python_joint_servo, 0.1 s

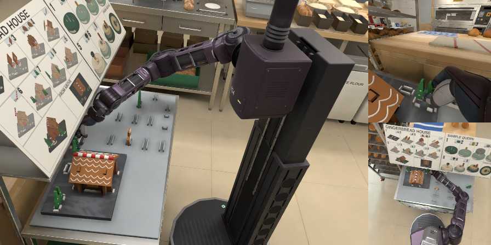R joints 55 31 -71 74 38 -35 83, 639 -74 72, 16 58 -80, 96 -29 -2, 0, tips 13 31 104, 14 46 105, 6 38 53, -9 36 47, -18 35 43. Torso joints 738. Base. Camera 520 744 855, -23 -74 -63, -97 21 11
arm.servo_j([0.952, 0.548, -1.242, 1.287, 0.670, -0.614, 1.445])
arm.gripper.move(0.000)
arm.move_thumb(0.013, 0.031, 0.104)
arm.move_index(0.014, 0.046, 0.105)
arm.move_middle(0.006, 0.038, 0.053)
arm.move_ring(-0.009, 0.036, 0.047)
arm.move_little(-0.018, 0.035, 0.043)
torso.move(0.738)
base.move(0.000, 0.000, 0.000)

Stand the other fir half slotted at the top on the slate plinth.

arm.servo_j([0.949, 0.548, -1.240, 1.291, 0.663, -0.615, 1.450])
arm.move_thumb(0.016, 0.042, 0.100)
arm.move_index(0.015, 0.037, 0.102)
arm.move_little(-0.018, 0.035, 0.042)
